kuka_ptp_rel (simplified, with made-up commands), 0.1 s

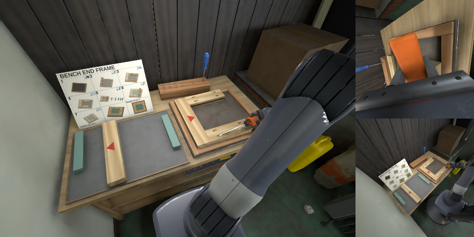R joints 70 36 101 76 38 -47, 354 -419 102, 71 -20 -68, -71 -17 -69, 42. Torso joints 507. Base. Head -20 49. Camera 13 122 680, 62 -23 -75, -35 -94 0

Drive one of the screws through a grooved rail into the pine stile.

PTP_REL {A1 -0.10, A2 -0.08, A3 0.18, A4 0.19, A5 -0.09, A6 -0.14}
GRIP(31.9)
SET_base({forward 0.0, left 0.2, turn_left 0.05})
